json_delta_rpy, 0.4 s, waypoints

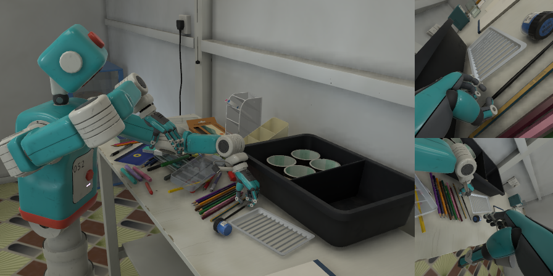R 297 48 178, 0 0 -100, 100 0 0, 63, tips 10 -8 81, 14 69 82, 3 70 83, -8 70 80, -19 69 68. L 482 121 10, -8 -17 -98, -92 39 0, 6, tips 11 -20 72, 11 -43 73, 4 -28 49, -7 -27 43, -14 -26 39. Camera 666 -821 541, -27 90 -34, 96 29 0

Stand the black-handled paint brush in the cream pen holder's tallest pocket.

{"right": {"position": {"x": -0.1, "y": 0.1, "z": 0.0}, "rotation": {"roll": 0.1, "pitch": -0.1, "yaw": 0.0}}, "left": {"position": {"x": 0.5, "y": -0.9, "z": -10.3}, "thumb": {"thumb_x": -0.2, "thumb_y": 0.9, "thumb_z": -0.6}, "index": {"index_x": -0.3, "index_y": 0.1, "index_z": -0.8}, "middle": {"middle_x": 0.0, "middle_y": -0.1, "middle_z": 0.2}, "ring": {"ring_x": -0.1, "ring_y": -0.1, "ring_z": -0.1}, "little": {"little_x": -0.5, "little_y": 0.1, "little_z": -0.3}}}
